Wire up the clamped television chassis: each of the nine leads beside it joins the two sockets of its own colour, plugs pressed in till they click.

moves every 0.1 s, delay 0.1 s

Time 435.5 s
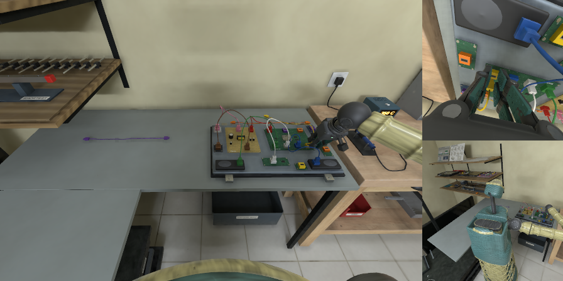C543 R611639393498591542400498500015e678592270 E488542

hold
hold
hold
hold
hold
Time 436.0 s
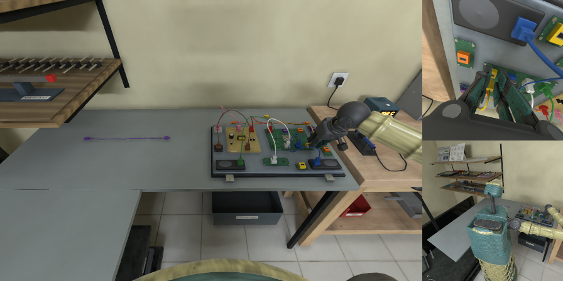C543 R611639394499591542400499499015e680591270 E488542

R503503500499501500500
R502505500
R500505500499500500500
R498504500
R498504499500500500500
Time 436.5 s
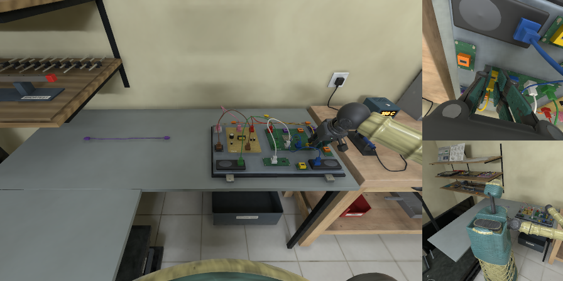C543 R613641394499591541400498500015e680591270 E488542

R498504499
R499505500
R499506500
R500509500
R500511500
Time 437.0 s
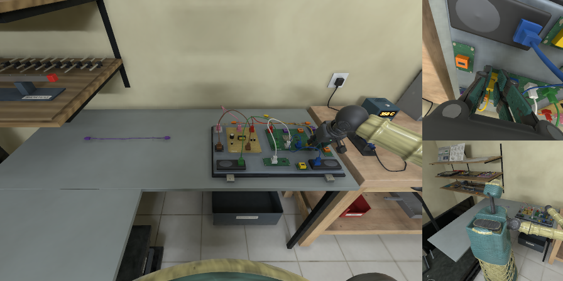C543 R613642394500591542400499500015e681591271 E488542

R500513500
R500516501
R500500501498500500500
hold
hold
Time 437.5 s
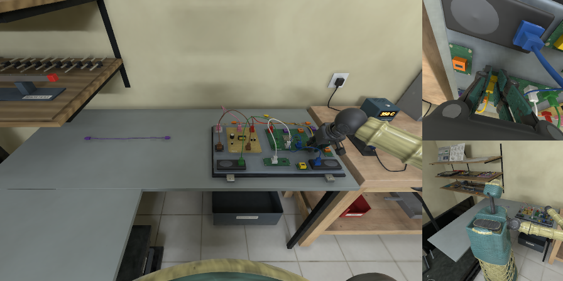C543 R613644394499591542400499500015e681592270 E488542

hold
hold
hold
R500499500500501501500
R500500499499500501500
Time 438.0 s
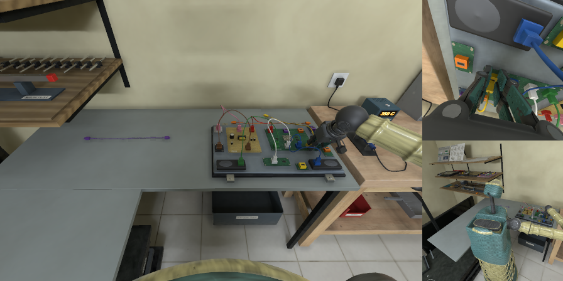C543 R613642394499591542400499500015e681591270 E488542

hold
R499499500
hold
hold
hold
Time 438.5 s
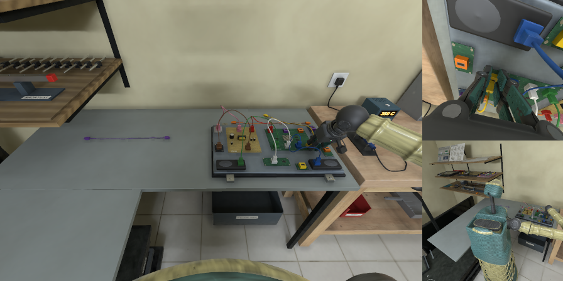C543 R613642394498591541400498500015e680591270 E488542

hold
R500501500
R499503500
R499504500
R499506500
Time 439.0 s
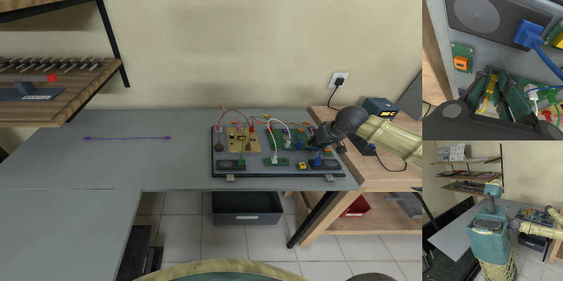C543 R613643394498591541400498500015e680591271 E488542

R500507500
R500509501
R500509501
R500509501
R501510501
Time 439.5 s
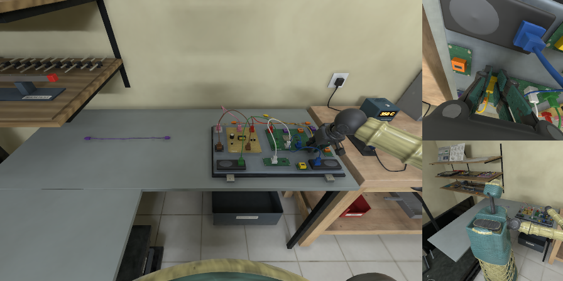C543 R613645394498591542400498500015e681592271 E488542

R501510501
hold
R501510501
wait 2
R500501501500500500500
hold
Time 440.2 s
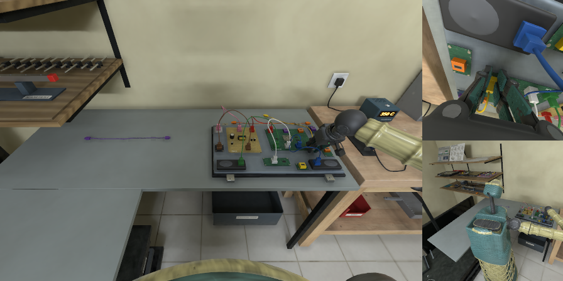C543 R613645394498590543400498500015e681592270 E488542

hold
hold
R499499500
hold
hold
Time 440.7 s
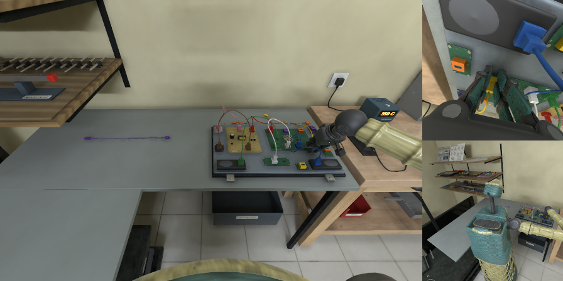C543 R613645394499590543400499500015e681592269 E488542

hold
R499500500500500500510
R499500500500500500508
hold
hold
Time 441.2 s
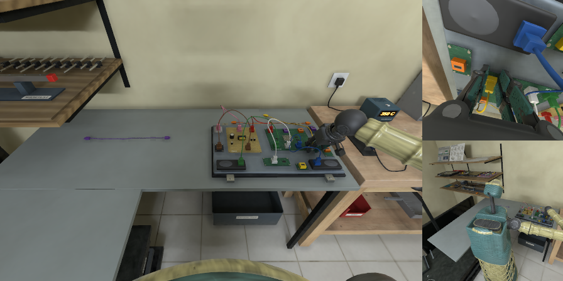C543 R612645394498590543400499500023e680592269 E488542

R500497498498500500500
R503490493491501500500
R505483488485501500500
R506476485479500500500
R506469483474500500500
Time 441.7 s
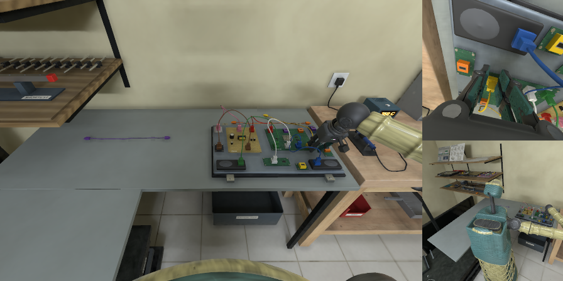C543 R614641391499595532400498501023e680589272 E488542

R506462482472499500500
R505456485474500500500
R501444494483502499500
R496438506491506499517
R491440517492514500500
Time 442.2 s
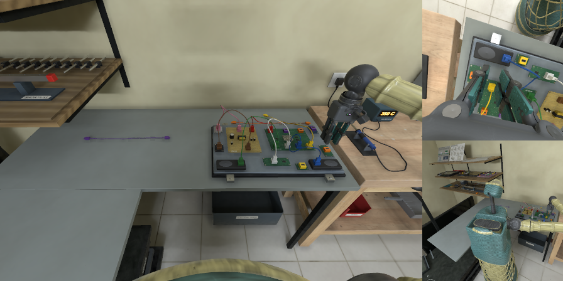C543 R617619384498600490400498502023e677571285 E488542

R487446526489522502500
R483463537488526503500
R481481545488526504500
R482496547489526505500e468472543
R484507546489527506500e470486541
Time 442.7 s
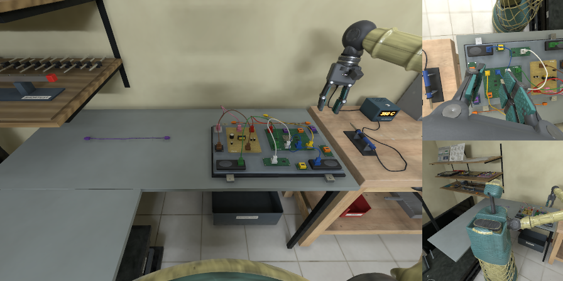C543 R610595400487596474409499540040e664545305 E488542

R487514543490527508500e474495536
R488516541492527509500e479501530
R488515540493527509500e482506526
R488515539494527510500e486511522
R489517538495527511500e491516517
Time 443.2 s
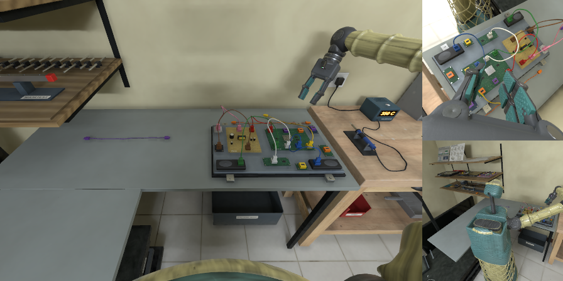C543 R603601424459586469440500580040e649542324 E488542

R490518536496527512500
R492519535497527513500
R492521534498528513500
R492525533499528513500
R492528531501527513500
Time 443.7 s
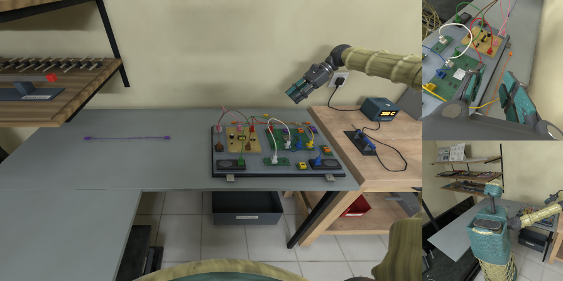C543 R597611444431571491487500599040e646551331 E488542

R493534529502528513500
R493538526503528513500e517529488
R492542524504527512500
R491542522505525511500
R488539517505521509500
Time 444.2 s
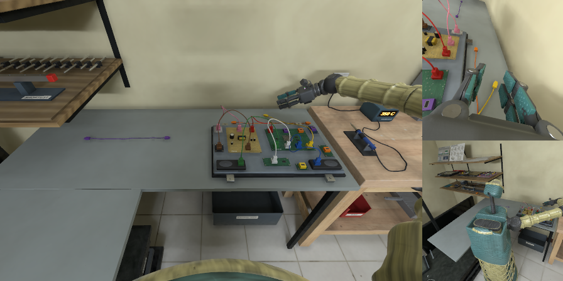C543 R592630461421553530536501593040e651564329 E488542

R487533511505516506500
R488525508503510503500
R490518505502505501500
R493509502
R497503499501501500500
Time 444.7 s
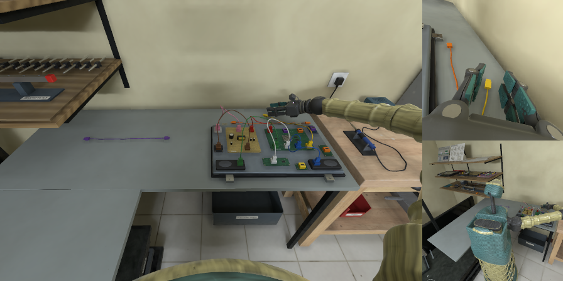C543 R586646468426543552558501582040e650574329 E488542

hold
hold
R501500500
hold
hold
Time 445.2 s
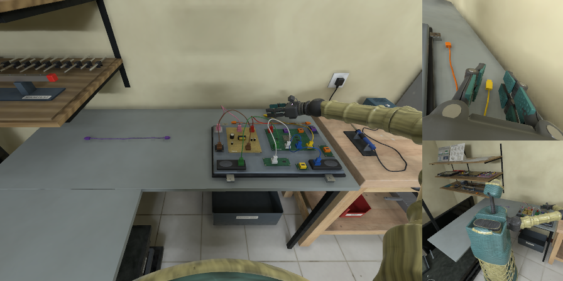C543 R586647468427542553558500581040e652575330 E488542

hold
hold
hold
R498498499
R498498499
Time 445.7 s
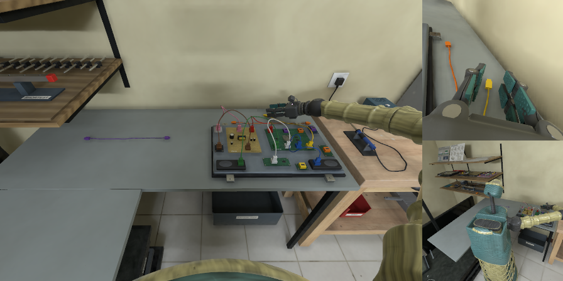C543 R586647468426542553558500581040e651575330 E488542

hold
hold
hold
R499499500500499500500
R499501501500495500500
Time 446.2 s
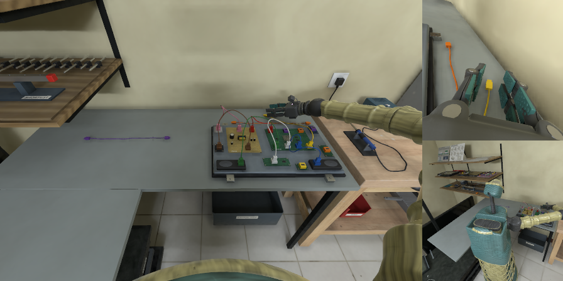C543 R586647468426542553558500581040e652575330 E488542

R499503502499491500490
R498505502
R497504502500498500485
R497503501
R497503501
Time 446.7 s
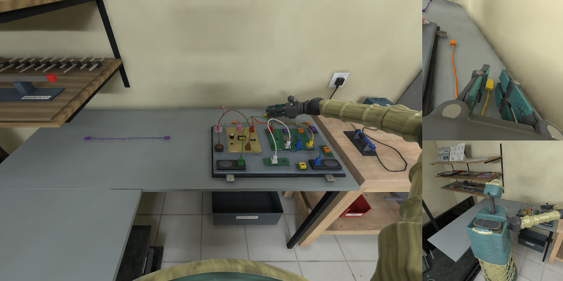C543 R585649469422542546551501586024e648576334 E488542

R496504501
R496504501
R497504501
R497503501
R496503501
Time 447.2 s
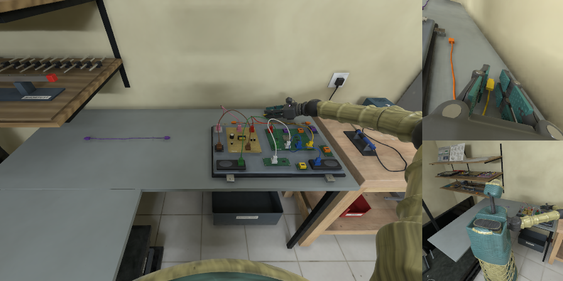C543 R584651470422543546551501586024e646578335 E488542

R496504501
R500499499
R500499499
hold
hold
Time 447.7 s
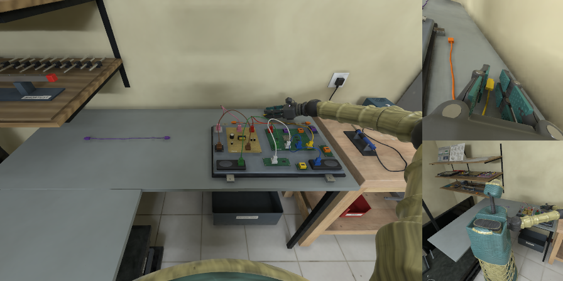C543 R584651470422543546551501586024e646578335 E488542

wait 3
R499499500500500500476
hold
hold
R499499499
hold
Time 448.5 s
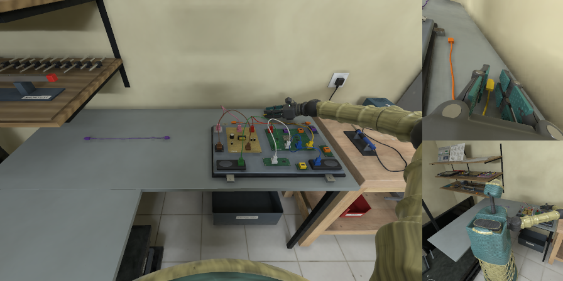C543 R584651470422543546551501586023e646578335 E488542

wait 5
R500499500
hold
hold
hold
R502485494500500499500
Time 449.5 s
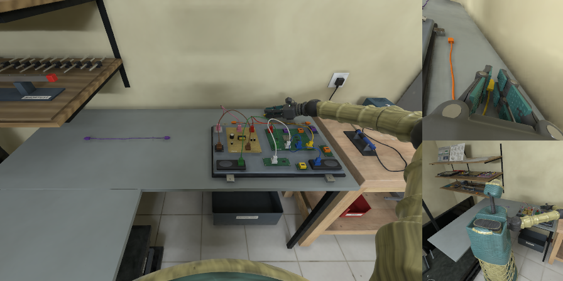C543 R584651470422543546551501586015e646578335 E488542

R504469488499500497500
R504462484496499492500e513470483
R501464484492499487500e508469488
R500467484490500483500e504465491
R500468482488500480500e500463493
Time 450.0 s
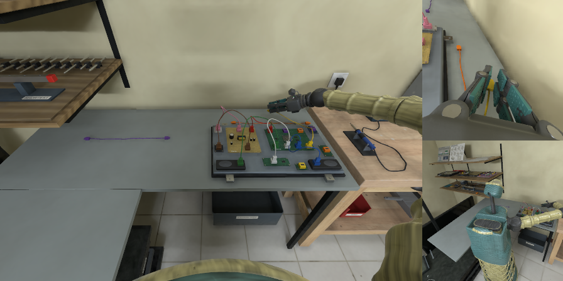C543 R585638464427553543551500586015e651566329 E488542

R500467481487500477500e496467497
R500467481485500475500e488462503
R500469481484500473500e478454509
R499469482484500472500
R500471481484500472500
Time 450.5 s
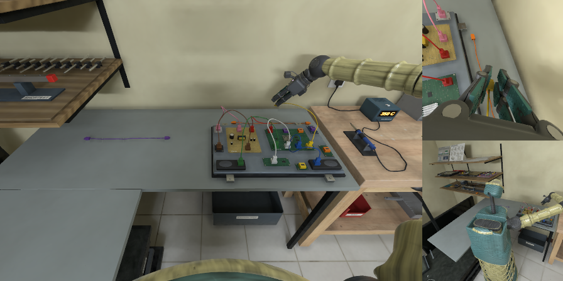C543 R585621454457586526551500586015e647546328 E488542

R501472479484500473500
R501474477484500473500e462463515
R501476473484500472500e462468515
R501479467483501472500e462467511
R501481460484501473500e466468506
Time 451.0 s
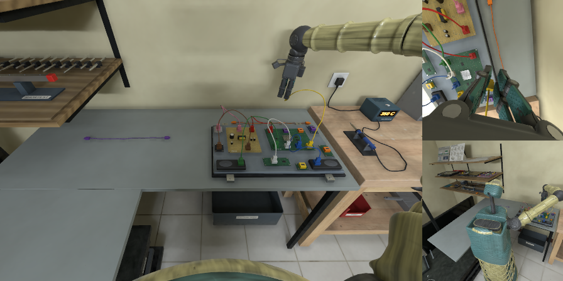C543 R587606442504600498551499586015e629523334 E488542

R501485450488499478500e483472493
R502490442491496485500e503476480
R503495444495486492500e519484472
R501500450498476497500e530492467
R499504457499471499500e533500467
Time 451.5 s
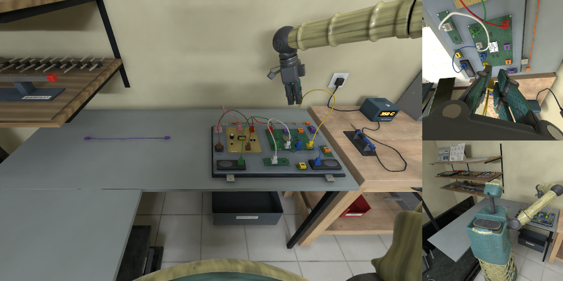C543 R588599416539591485542498591015e626509327 E488542

R499505461499470500500e533504469
R499506463499470500500e533508469
R500505464499470499500e534513469
R501505466499470499500e536519468
R502504468499470500500e537524466
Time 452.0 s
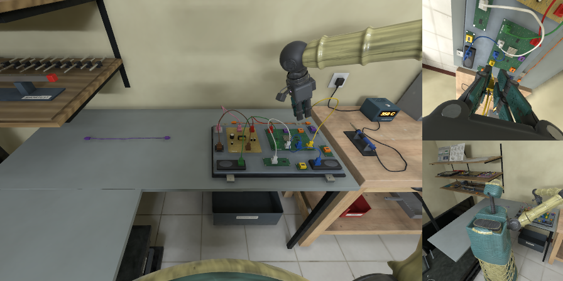C543 R588602394542591508486498599015e645512309 E488542

R503506469499470500500e538531465
R504507470500472499500e538538466
R504506477500478499500
R502505485499485500500
R501505488499487500500
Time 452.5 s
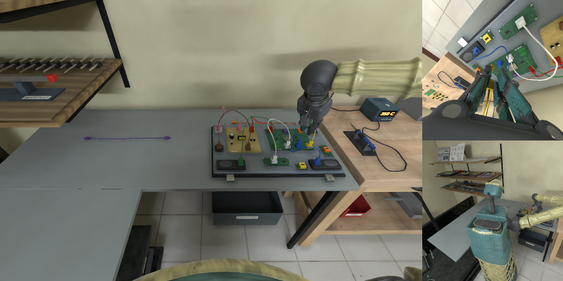C543 R589605378532590528438498578015e665530291 E488542

R501506488500487499500e520546488
R503507488500487499500e522563490
R504509489500486500500e520574489
R503510489500486500500e516577488
R502510488500486499500
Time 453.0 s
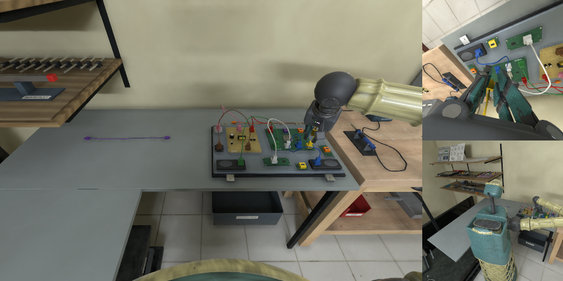C543 R591609372523591535419498559015e676558284 E488542

R502513489500484499500e506570485
R503517490500481499500e504569478
R505521489500479499500e501561472
R506526491500477499500e498559468
R506531494500475499500
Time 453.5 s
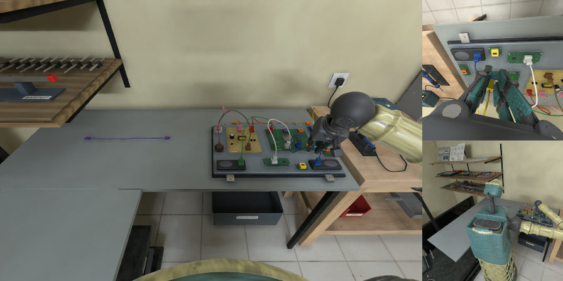C543 R592617366510591541404498529015e679597273 E488542

R503535497500480500500e496535469
R501535499500490500500e502505476
R500531500500496500500e502496485
R499524500e501501490
R499514499e499502496
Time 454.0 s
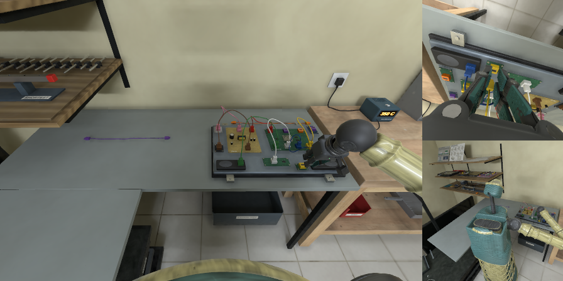C543 R594636364498591542400498500015e678612259 E488542

Re499502500
hold
hold
hold
hold
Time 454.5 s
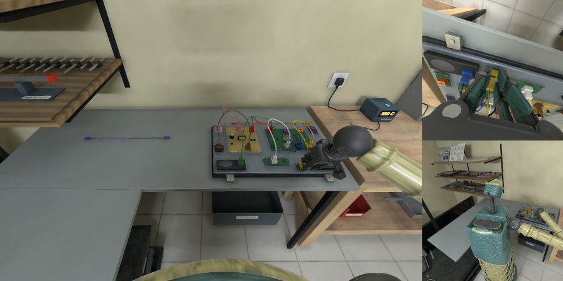C543 R595639364498591542400498500015e679612257 E488542

hold
R499500500
R497502500499500500500
R497504501
R498505501499499500500
R499505500
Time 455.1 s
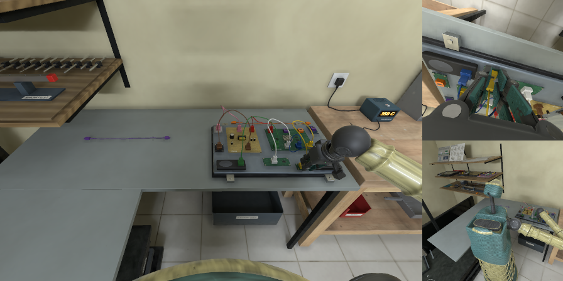C543 R594640364498591541400498500015e679611258 E488542

R500505499
R500505500
R499506500
R499508500e499503500
R499509500
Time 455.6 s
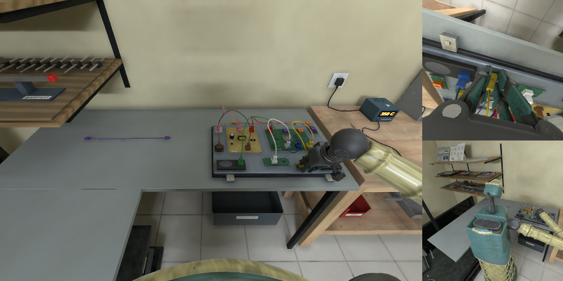C543 R594642365498591542400498500015e679612258 E488542

R499509500
R499510500
R499512501498500500500
R500501501500500500500
R499500501498500500500
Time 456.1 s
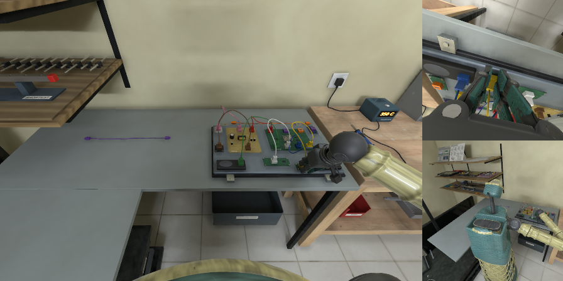C543 R594644365499590544400498500015e679614257 E488542

hold
R499500501
hold
hold
hold
R499500501499499500500
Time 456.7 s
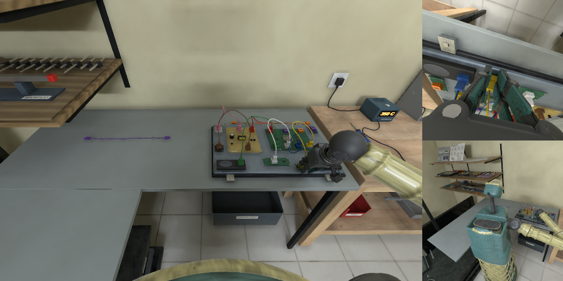C543 R594644364499591542400498500015e679612257 E488542

hold
hold
R499500500
hold
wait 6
R499500500500500500510
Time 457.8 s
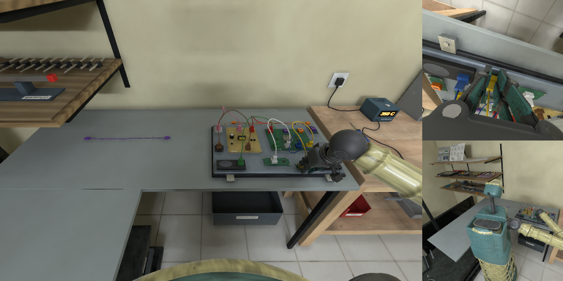C543 R594644364498591541400499499015e679612258 E488542

R499500500500500500508
hold
R500499500
hold
R499492496496500500500
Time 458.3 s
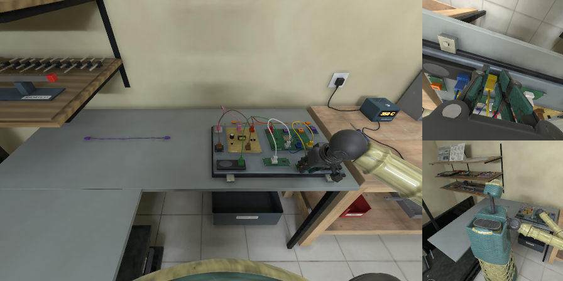C543 R594643364498591541400498499023e679612258 E488542

R499479490490500500500
R499471486483500500500
R499468484476500500500
R498463482473500500500
R497459480473500500500
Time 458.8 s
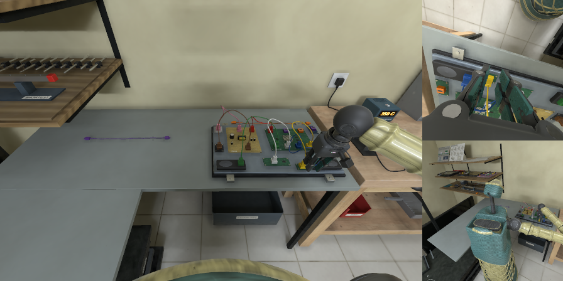C543 R594631358498599514400498500023e680599267 E488542

R494451482479499500500
R490443490490497500517
R482440500497493499500
R474443508499488499500
R464456516499484500500e482435534
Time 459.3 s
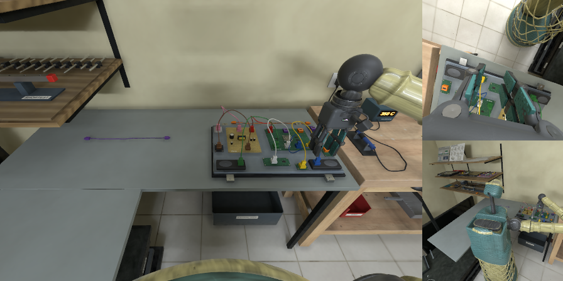C543 R588602353500600490400499492040e678574282 E488542

R454471522499481500500e475436540
R449486525500479500500e467438543
R445496528500477500500e462443545
R442501529500475500500e456450548
R441505530501474500500e452459548
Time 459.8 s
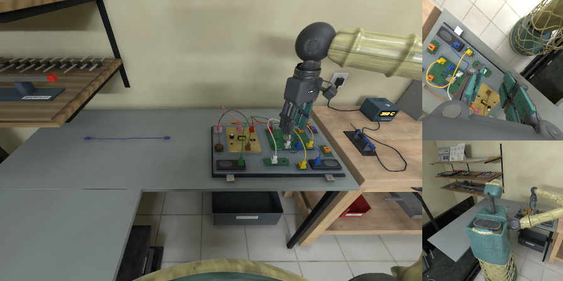C543 R563592366504599489411499455040e662539304 E488542

R441505530501474501500e451468546
R442505529501473501500e449476545
R443505530500473500500e447481544
R443505530499474498500e442484543
R442504530499475496500e437487542
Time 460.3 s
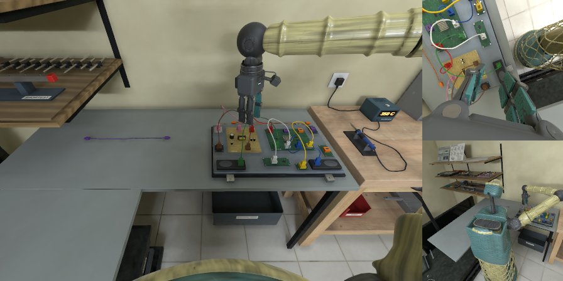C543 R531594383510599492443499418040e634522329 E488542

R442504530499475495500e433490540
R442504530498477494500e431493536
R442504529499479493500e429496532
R443506528500480492500e428499528
R443509528500481492500e426502524
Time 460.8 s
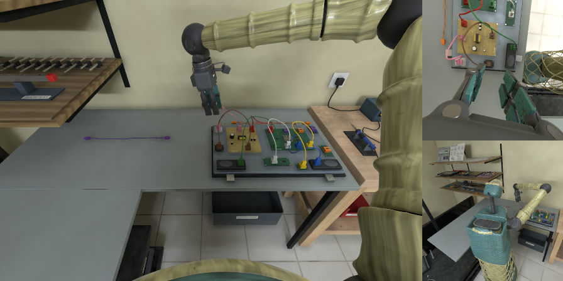C543 R500596399525597495483499401040e596516350 E488542

R444514527500485492500e427508521
R446520526501490491500e426513518
R448528524502494491500e426518515
R451535522502497491500e428524512
R455539521502499491500e431531510
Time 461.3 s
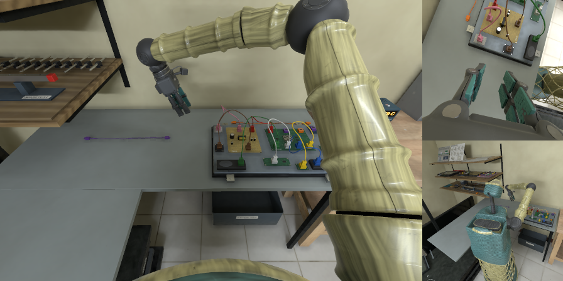C543 R471607413541591500504499400040e555522361 E488542

R458544520501500492500e433537507
R462547519501500492500e437540503
R466547516502500493500e443543501
R474545513502500494500e455540498
R487540508502500496500e470531499
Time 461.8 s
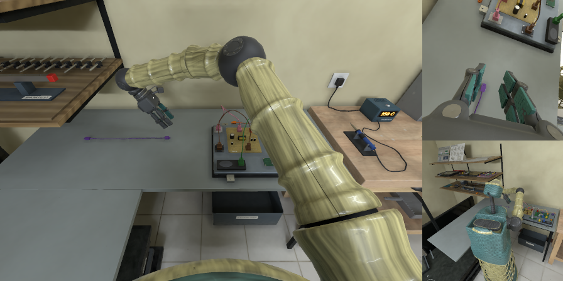C543 R449631422554584501503499400040e519543364 E488542

R497534505502499497500e487523500
R502527503
R502519501
R501508500
hold
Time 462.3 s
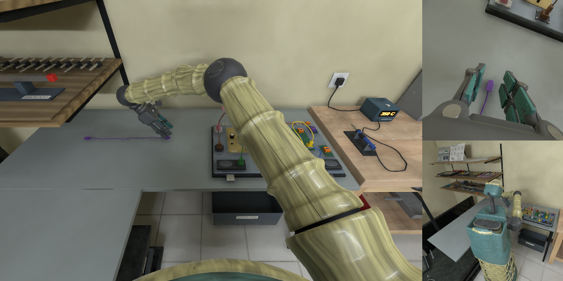C543 R447646424557582502504500400040e510555364 E488542

hold
hold
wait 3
R500500500
hold
hold
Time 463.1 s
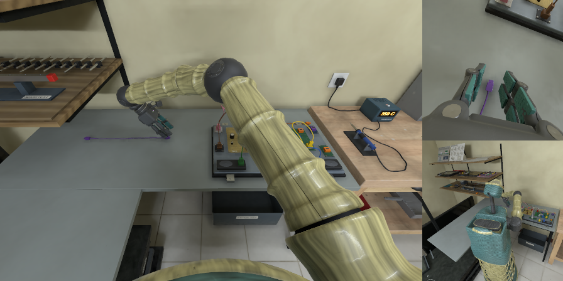C543 R447646424557582503504500400040e510555364 E488542

R500500500
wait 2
R501502499500501500500
R501504498499501500490
R501505499499501500500
R501505500500501500484
R500505500
